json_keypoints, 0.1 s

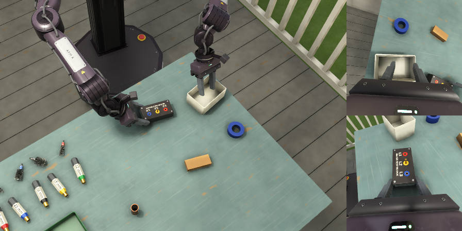R 659 -144 787, 8 68 -73, 99 -12 0, 60. L 691 103 850, 50 -7 -86, 24 -95 21, 48. Camera 1333 -458 2116, -41 27 -87, 45 89 7
{"right": {"points": [649.8, -225.5, 874.6, 619.5, -139.4, 787.1, 698.9, -148.8, 786.7]}, "left": {"points": [631.0, 111.4, 954.1, 698.6, 70.5, 857.6, 682.5, 135.1, 843.0]}}

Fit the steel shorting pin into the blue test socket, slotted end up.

{"right": {"points": [649.9, -225.8, 874.8, 623.9, -139.9, 787.8, 693.5, -148.0, 787.3]}, "left": {"points": [630.3, 116.1, 953.9, 700.3, 76.9, 858.3, 681.9, 140.9, 843.0]}}
